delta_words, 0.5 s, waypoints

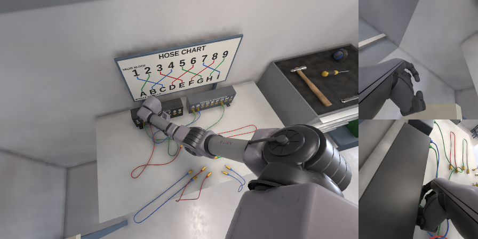R -123 854 436, -42 91 2, 91 42 -5, 0, tips 12 37 107, 22 56 109, 5 45 63, -12 43 56, -28 40 51. L -373 600 -199, -49 86 12, 63 45 -63, 12, tips 16 -28 108, 23 -66 109, 5 -43 74, -11 -40 66, -27 -38 59. Base. Head -58 62. Camera 896, 0 88 47, 100 0 0

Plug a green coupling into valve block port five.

R left 1 down 1 near 2 tipaway 0 open 1t500499500i500501500m500500500r500500500l500500500 L near 1 tipaway 0 close 1t500500500i501500500m500500500r500500500l500500500 E500500
